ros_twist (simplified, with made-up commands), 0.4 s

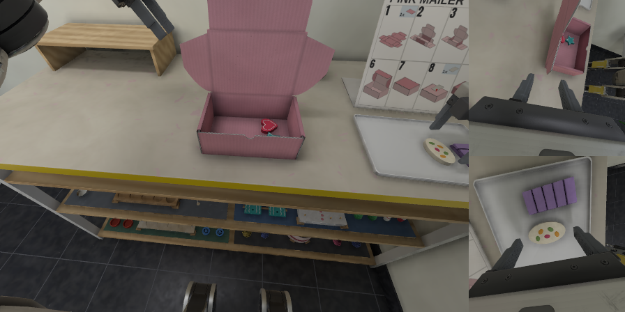R 478 -476 48, 0 -14 -99, -100 -1 0, 102. L 598 209 225, -5 -57 -82, -100 -3 9, 50. Base. Head 5 50. Camera 117 7 371, 64 6 -77, 9 -100 0

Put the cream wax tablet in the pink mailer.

right_twist: {linear: {x: -0.001, y: -0.001, z: -0.069}, angular: {x: 0.00, y: 0.00, z: 0.00}}
right_gripper: {position: 0.102}
left_twist: {linear: {x: 0.000, y: 0.000, z: 0.000}, angular: {x: 0.00, y: 0.00, z: 0.00}}
left_gripper: {position: 0.050}
cmd_vel: {linear: {x: 0.000, y: 0.000}, angular: {z: 0.000}}
head: {pan: 0.00, tilt: 0.00}
